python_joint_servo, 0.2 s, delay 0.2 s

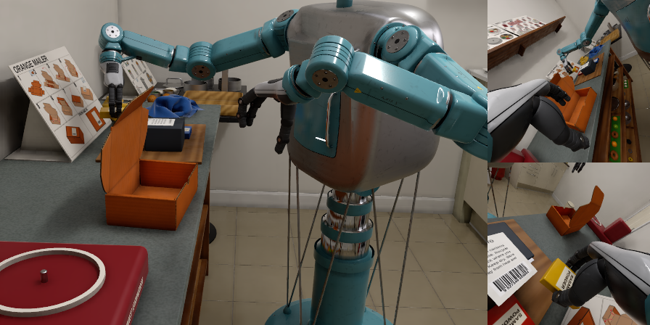R joints 63 43 -16 56 77 -103 -77, 549 -415 930, 0 0 -100, 27 96 0, 49, tips 15 12 124, 21 76 126, 4 76 125. L joints 43 72 -21 115 119 -68 -43, 423 251 1035, 8 -30 -95, -25 92 -31, 80, tips 15 0 124, 21 -95 125, 4 -94 125. Torso joints 272. Base. Camera 883 1099 1317, -42 -84 -33, -90 43 4
right.servo_j([1.095, 0.746, -0.272, 0.980, 1.349, -1.797, -1.346])
right.gripper.move(0.049)
right.move_thumb(0.015, 0.012, 0.124)
right.move_index(0.021, 0.076, 0.126)
right.move_middle(0.004, 0.076, 0.125)
left.servo_j([0.758, 1.251, -0.365, 2.001, 2.073, -1.190, -0.758])
left.gripper.move(0.080)
left.move_thumb(0.015, 0.000, 0.124)
left.move_index(0.021, -0.095, 0.125)
left.move_middle(0.004, -0.094, 0.125)
torso.move(0.272)
base.move(0.000, 0.000, 0.000)

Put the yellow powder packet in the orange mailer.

right.servo_j([0.725, 0.784, -0.123, 1.661, 1.322, -1.626, -0.669])
right.gripper.move(0.035)
right.move_thumb(0.016, 0.033, 0.121)
right.move_index(0.021, 0.062, 0.123)
right.move_middle(0.004, 0.068, 0.123)
left.move_index(0.022, -0.094, 0.125)
